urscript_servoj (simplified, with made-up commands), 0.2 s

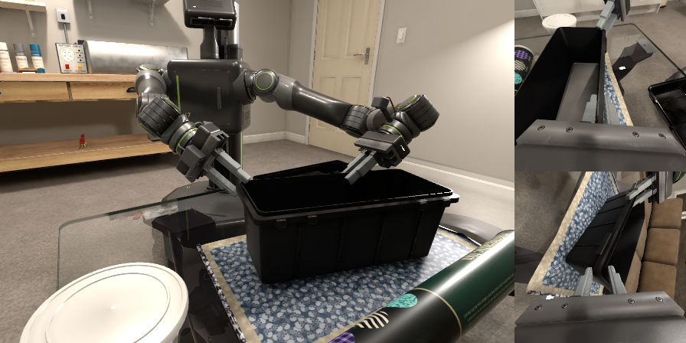R joints 80 -20 23 50 -61 33, 654 286 140, 12 82 -57, 8 56 82, 29. L joints 22 70 71 -67 85 -74, 536 503 134, 40 -67 -63, -89 -45 -8, 13. Torso joints 261. Camera 1156 429 336, -93 -20 -31, -21 98 1
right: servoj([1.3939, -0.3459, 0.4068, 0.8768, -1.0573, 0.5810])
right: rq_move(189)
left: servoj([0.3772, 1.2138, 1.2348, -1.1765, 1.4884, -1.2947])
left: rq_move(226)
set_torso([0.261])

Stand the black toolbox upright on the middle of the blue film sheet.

right: servoj([1.3918, -0.3490, 0.4096, 0.8642, -1.0611, 0.5851])
right: rq_move(207)
left: servoj([0.3774, 1.2130, 1.2360, -1.1773, 1.4880, -1.2935])
left: rq_move(254)
